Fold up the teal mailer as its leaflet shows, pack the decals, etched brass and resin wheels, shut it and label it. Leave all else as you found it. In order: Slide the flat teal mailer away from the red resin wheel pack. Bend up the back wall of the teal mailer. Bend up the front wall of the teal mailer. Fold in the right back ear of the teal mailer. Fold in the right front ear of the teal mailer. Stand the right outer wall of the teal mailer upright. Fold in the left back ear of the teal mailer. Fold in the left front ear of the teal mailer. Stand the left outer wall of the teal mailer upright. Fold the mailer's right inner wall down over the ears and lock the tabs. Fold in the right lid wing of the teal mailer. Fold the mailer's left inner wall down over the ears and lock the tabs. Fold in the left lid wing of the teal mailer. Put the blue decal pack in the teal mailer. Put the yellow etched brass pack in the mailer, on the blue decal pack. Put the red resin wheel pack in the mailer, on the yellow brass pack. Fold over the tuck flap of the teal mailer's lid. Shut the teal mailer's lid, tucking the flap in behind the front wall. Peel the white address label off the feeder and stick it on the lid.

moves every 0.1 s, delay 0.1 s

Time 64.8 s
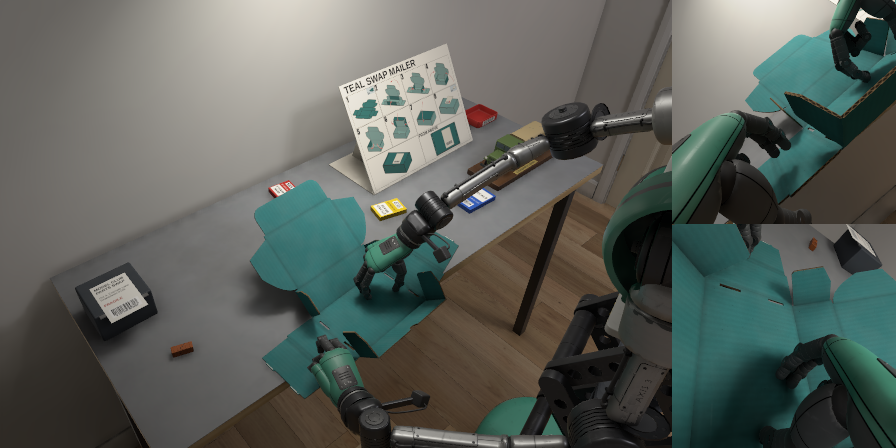C541 R522725451500600500403500477048t515514624i523578625m506576625r490541560l478540554e616649492 L494727403476581554532559426064t515493624i524414626m506414625r490460566l479461559e588683342

L491491510
L495485508500502500500
L498482507500504500500t500499500
L501479506500506500500t501497500
L504478507500507500500t501495501
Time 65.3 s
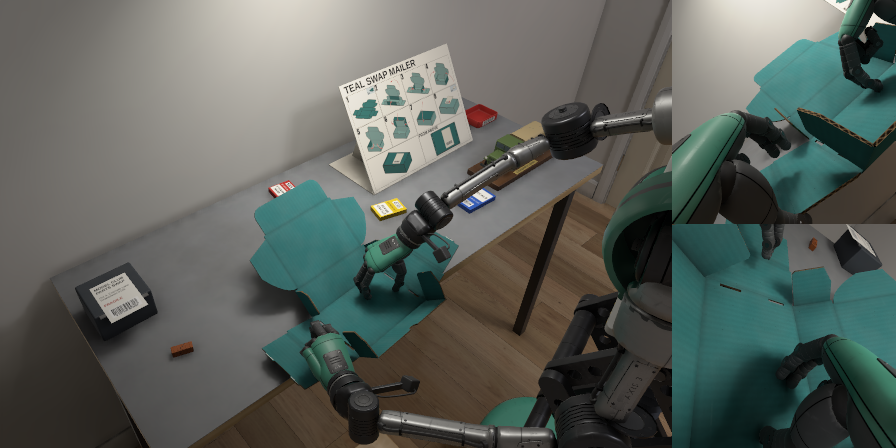C541 R522725451500600500403500477048t515514624i523578625m506576625r490541560l478540554e616649492 L492720408479581555528559424067t515496624i524414626m506414625r490460566l479461559e584682341

L507479509499510500500
L509480511499512499500t500494501
L510480513497514499500t500494500
L512481515495515499500t499494500
L513483517493516499500t499494500
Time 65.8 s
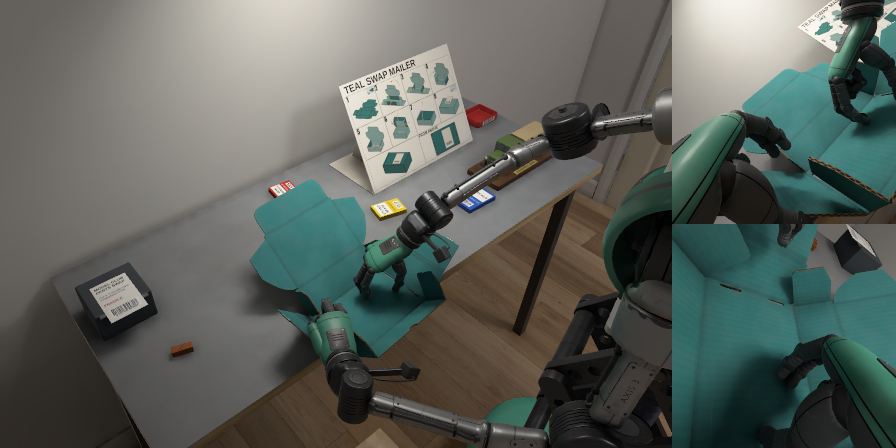C541 R521725452500600500403500477048t515514624i523578625m506576625r490541560l478540554e616649492 L498711412490583555514556419065t515494625i524414626m506414625r490460566l479461559e579680337

L515485519492515498500t500493500
L516488520490513499500
L516491519490511499500t502492500
L510493513494507499500t503490500
L503496505497503499500t504489500
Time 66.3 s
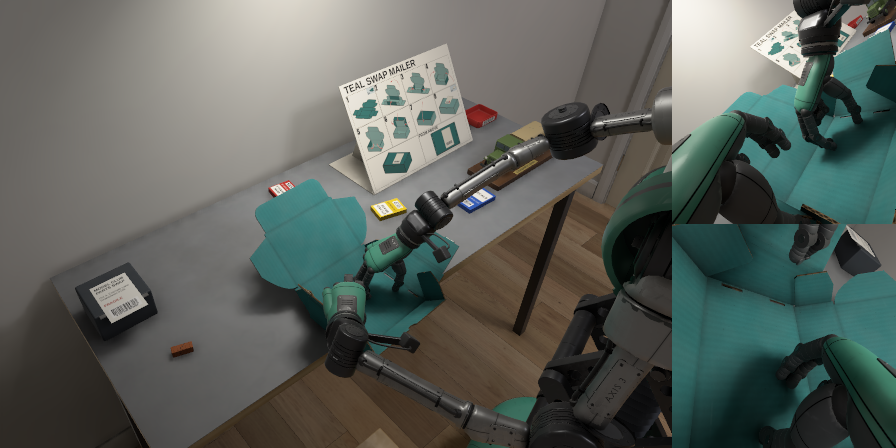C541 R521725452500600499403500477048t515513624i523578625m506576625r490541560l478540554e617649492 L507706420502590543494543410068t511497624i524414626m506414625r490460566l479461559e572677336

L499496495497500499500t505487500
L499495487494499499500t506486500
L501495483491499499500t507487500l500501501
L504495484489498500500t507488500
Ri500499500 L507495486488498500500
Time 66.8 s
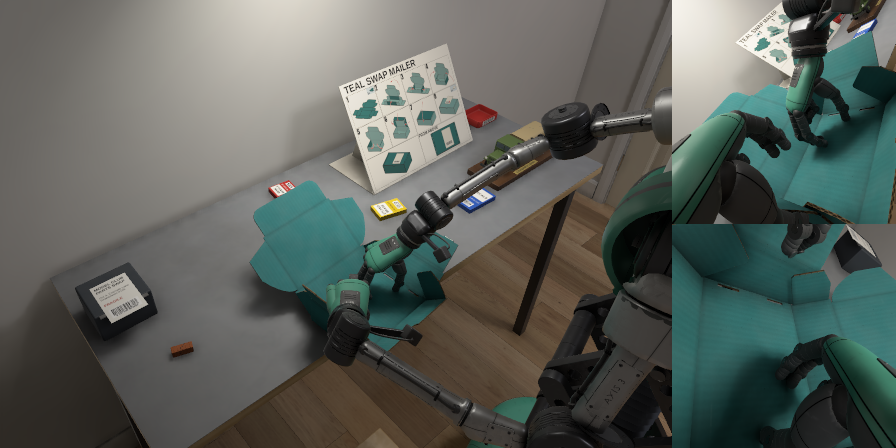C541 R522725451501600500403501477048t514514624i524577625m506576625r490541560l478540554e616649492 L507704414501595532494532405060t514489624i524414626m506414625r490460567l479461560e571674331

Rt501506500r500500501l501500501 L508495489488497499500t506493500
L504497493492498499500t500503501l500500499
Rt501505500 Lt497508501
Ri499500500m500501500r500500501l500500501 Lt496509500
Rt501504500r500500502
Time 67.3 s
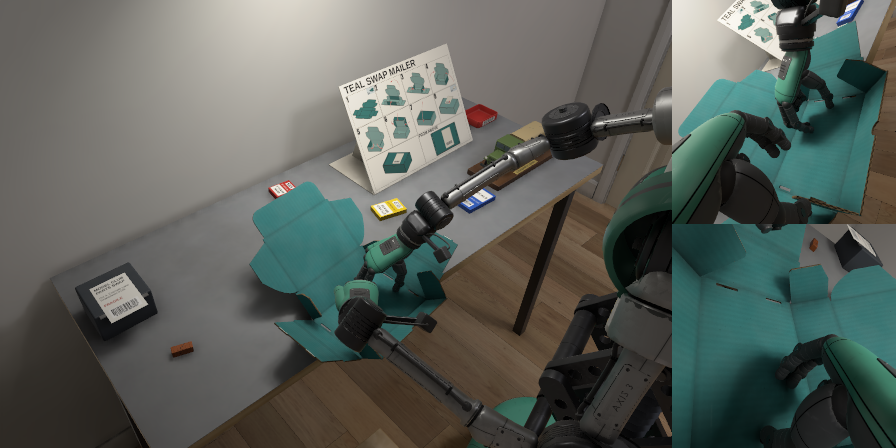C541 R522725451501600500403500477047t514514624i524577625m506576625r490541561l479540555e616649492 L510702410501598521497521402059t517488625i524414626m506414625r490460566l479461560e571672327

Rl500500501
Rt501505500
Rt501507500i500499500m500499500r500500499 L501500501498496500500t500502500i500498500m500498500
Ri500498500l500500499 L506499501495490499500
Rt501508500r500500498 L510498502493485498500m500498500
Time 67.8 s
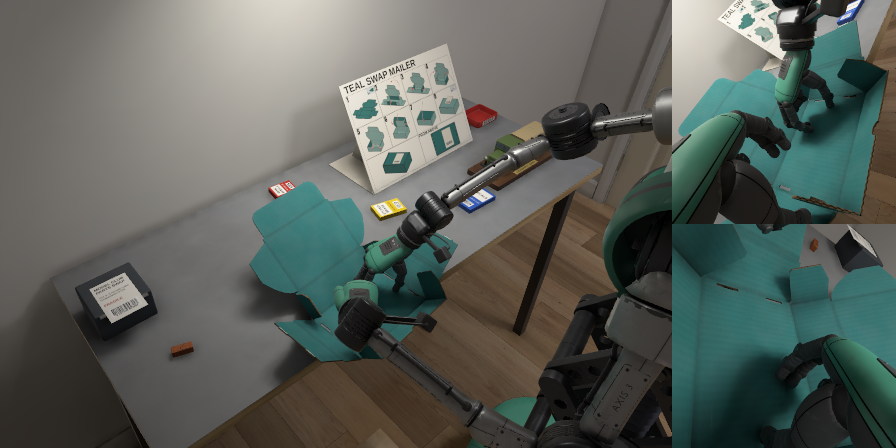C541 R522725451501600500403501477048t514514624i524577625m506576625r490541562l479540556e616649492 L511702410500598518503518402065t515493624i524413626m506413625r490460566l479461560e572672326

Rl500500498 L511497502493483497500
Rt501507500i500499500 L511496502493482497500
Rt501506500 L511497502492483498500
Rm500501500l501500501 L511498503492483498500
Rt501505500r500500501 L511499504493484498500
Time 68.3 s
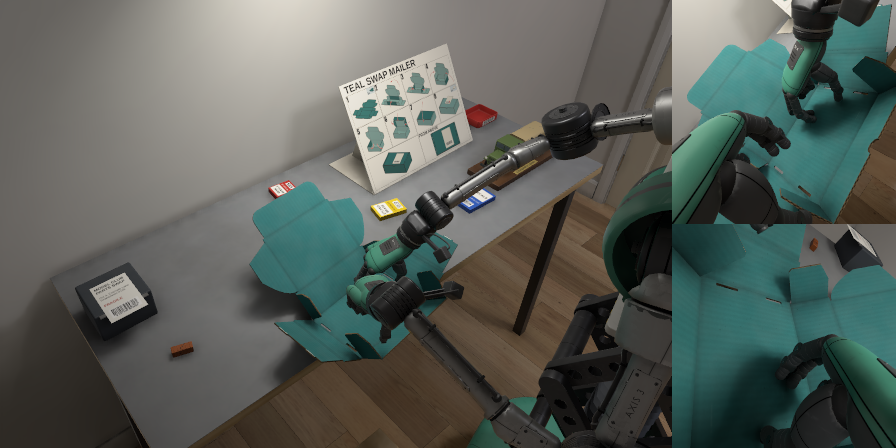C541 R522725451501600500403501477047t514514624i524577625m506575625r490541560l478540554e616649492 L517700410499600506530506405067t515494624i524413626m506412625r490460566l479461560e577673324

L511504506494486498500
Rr500500501l500500501 L511511509495489498500
Rt501506500 L510520511497492499500
L507529512
Rt501507500m500499500 L503534510499498499500
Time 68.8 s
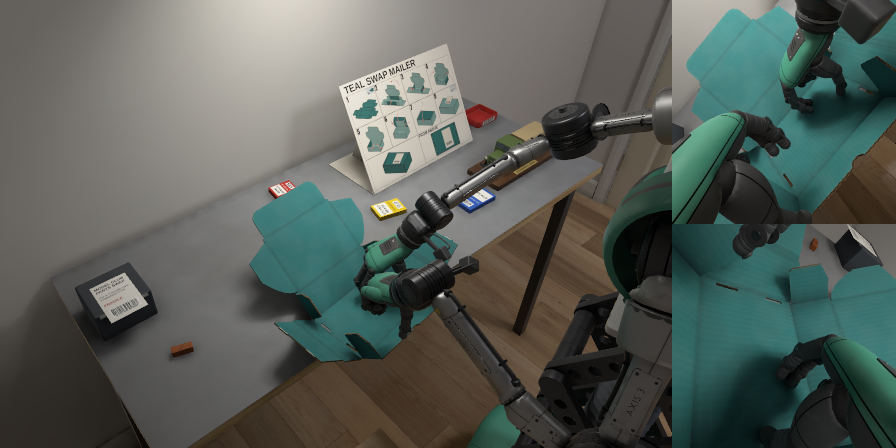C541 R522725451501600500403501477048t514514624i524577625m506576625r490541561l479540556e616649492 L524707414501600498550497413067t515494624i524413626m506412625r490460566l479461560e581676327

Rr500500499l500500499 L499535506
L495531505500500500500
L493526506
L490518509
Rt501505500m500501500 L489513511
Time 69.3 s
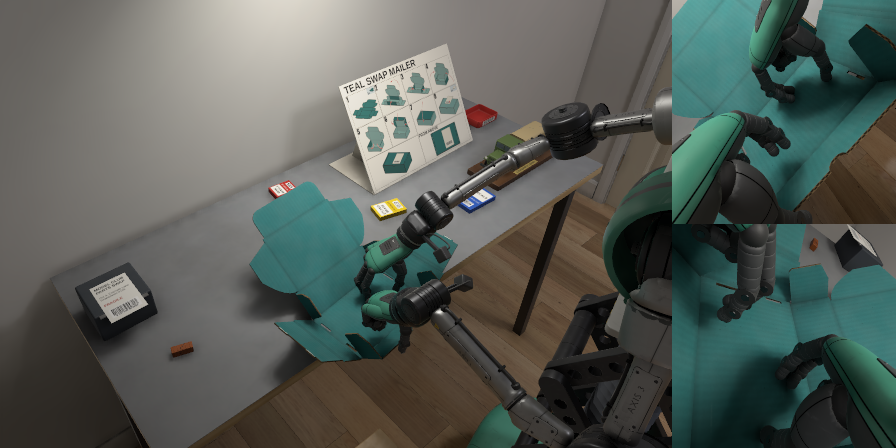C541 R522725451501600500403501477047t514514624i524577625m506575625r490541561l478540555e616649492 L523720417502600497550497414067t515494624i524413626m506412625r490460566l479461560e582678331

Rr500500501l501500501 L487509512
Ri500499500 L487507512
L487506511
L488505511t499497501
Rt501506500 L490506509
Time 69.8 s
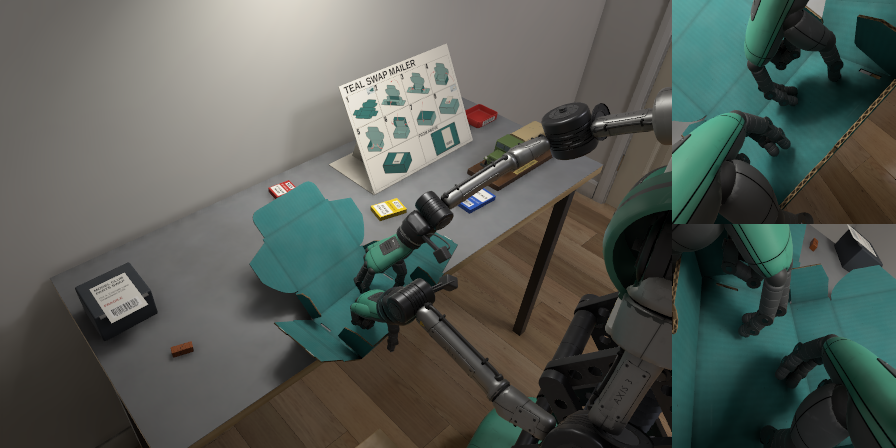C541 R522725451501600500403501477047t514514624i524578625m506576625r490541562l479540556e616649492 L518724422501600497550497414069t516496624i524413626m506412625r490460566l479461560e578679337

L492506508t499497501
L493508506
Rr499500499l500500499 L495511504t500496500
L496510502
Li500499500m500502500
